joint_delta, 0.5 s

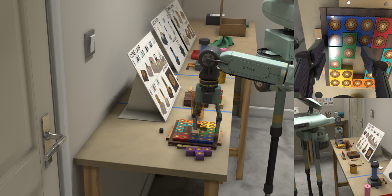R joints -95 103 72 120 70 98 82, 556 209 59, 0 0 -100, 93 -36 0, 63. Torso joints 592. Base. Camera 1008 1533 680, -17 -92 -35, -98 18 0

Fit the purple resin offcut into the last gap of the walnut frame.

R542502547318545514554538
